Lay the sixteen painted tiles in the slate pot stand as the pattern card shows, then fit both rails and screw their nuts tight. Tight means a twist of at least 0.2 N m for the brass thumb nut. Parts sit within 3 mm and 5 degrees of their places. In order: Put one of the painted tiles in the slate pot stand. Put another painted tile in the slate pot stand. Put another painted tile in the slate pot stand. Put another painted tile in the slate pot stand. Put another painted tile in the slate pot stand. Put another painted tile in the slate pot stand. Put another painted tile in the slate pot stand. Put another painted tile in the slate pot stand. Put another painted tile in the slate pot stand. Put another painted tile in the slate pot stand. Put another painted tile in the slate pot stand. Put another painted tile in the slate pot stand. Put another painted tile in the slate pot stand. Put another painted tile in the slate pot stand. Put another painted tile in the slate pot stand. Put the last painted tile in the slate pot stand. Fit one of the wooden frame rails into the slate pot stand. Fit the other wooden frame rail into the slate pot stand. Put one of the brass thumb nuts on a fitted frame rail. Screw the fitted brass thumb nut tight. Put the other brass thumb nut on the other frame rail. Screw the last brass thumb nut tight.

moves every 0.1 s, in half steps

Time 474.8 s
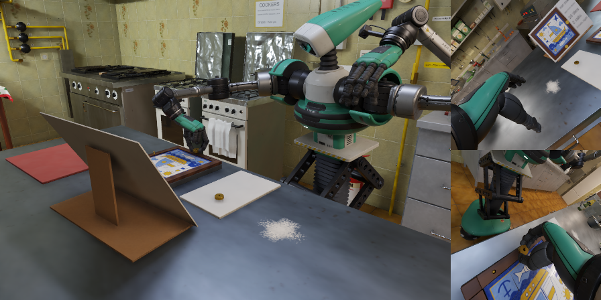C520 R474607541504600500596496472018t515530624i524562626m507564625r490543556l478542551e493563612 L580544443487599492582515555096t515512623i521394624m504394625r487393622l472396602e674552462

R502502502500586500500
R502502502498600500500
R502502502498608500500e529496610
R502502500498608500500
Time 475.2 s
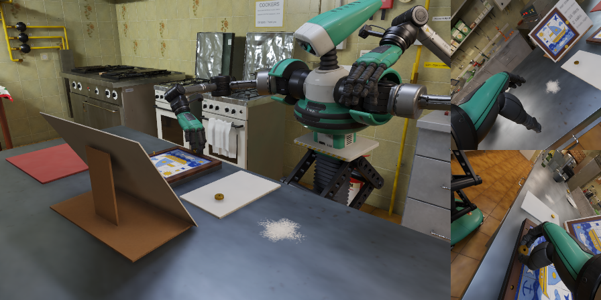C520 R474607541502600498555498417018t515530624i524562626m507564625r490543556l478542551e497563633 L580544444487599492582515555096t515512623i521394624m504394625r487393622l472396602e674551462

R502502498498602500500
R502502498498596500500
R502502498498592500500
R502502498498588500500e513484523
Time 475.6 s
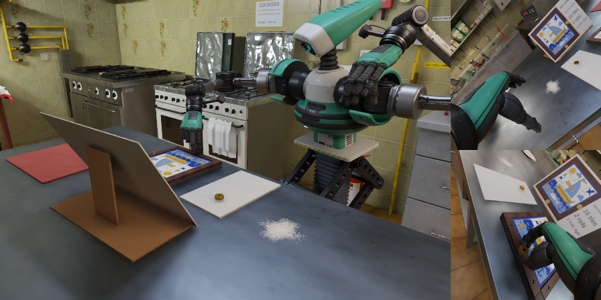C520 R474607541499600498486498401018t515530624i524562626m507564625r490543556l478542551e502560646 L580544444487599492582515555096t515512623i521394624m504394625r487393622l472396602e674552462

R502502496498588500500
R502502496500592500500e493510487
R500502496500598500500
R498502496500602502500
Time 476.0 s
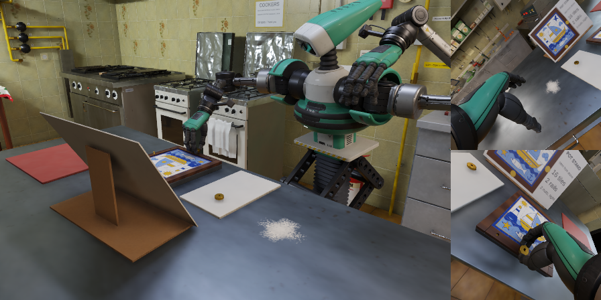C520 R474607541498600499427497432018t514530624i524562625m507564625r490543556l478542551e501561644 L580544444487599492582515555096t515512623i521394624m504394625r487393622l472396602e674551462

R498502496500606502500e465508418
R498502496500608502500e464498401
R496502496502606502500
R496500498502596500500
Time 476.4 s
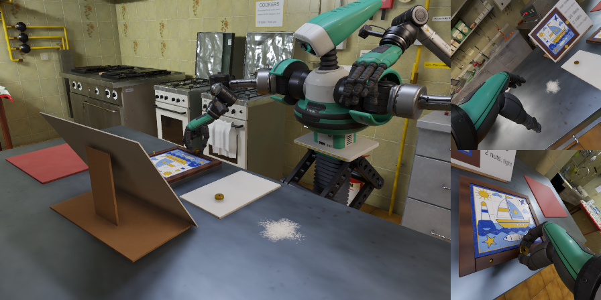C520 R474607540496600501400496503018t514529624i524561625m507564625r490543556l478542551e495562625 L580544444487599492582515555096t515512623i521394624m504394625r487393622l472396602e674552462

R498500500502576500500t504513496m499494498e489498423
R500502502502542500500
R500500502t503512497
Rt501509498i499496499m500496499
